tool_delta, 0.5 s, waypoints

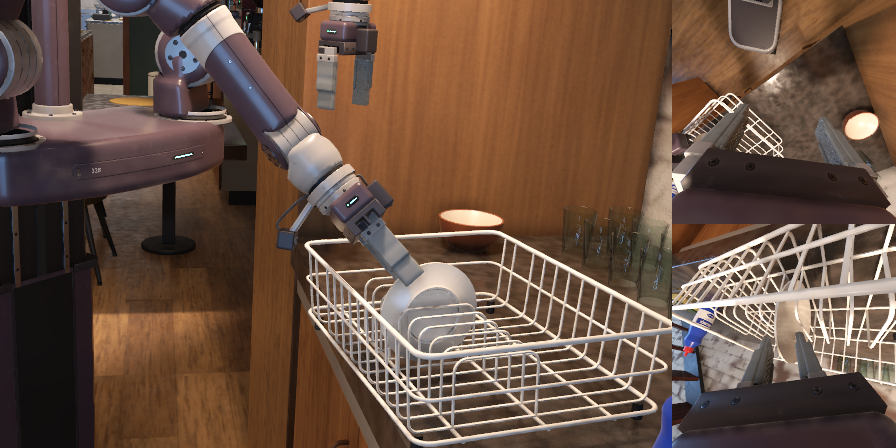R 108 319 950, 69 66 -29, 1 39 92, 32. L 22 153 1319, 0 100 0, 55 0 84, 94. Camera 454, 2 26 96, 100 -6 0

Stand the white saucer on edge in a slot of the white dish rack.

R480486401500500500500 L501500500500500500500
